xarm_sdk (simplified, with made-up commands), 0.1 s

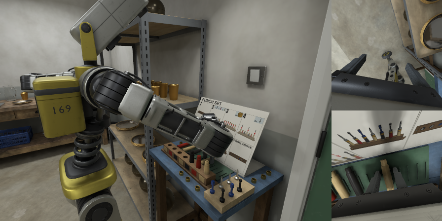R 501 -142 19, 7 -1 -100, -6 -100 0, 35. L 120 471 144, 0 0 -100, 78 -63 0, 110. Base. Camera -79 -628 482, 54 80 -28, 83 -56 -2
right.set_servo_cartesian([500.7, -142.5, 18.8, 179.8, -3.9, -3.4])
right.set_gripper_position(270)
left.set_servo_cartesian([119.6, 470.6, 143.8, -179.7, 0.0, 51.3])
left.set_gripper_position(850)
base.move(0.0, 0.0, 0.0)

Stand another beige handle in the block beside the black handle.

right.set_servo_cartesian([500.8, -142.7, 18.7, 179.8, -4.0, -3.4])
right.set_gripper_position(0)
base.move(-0.1, 0.0, 0.0)
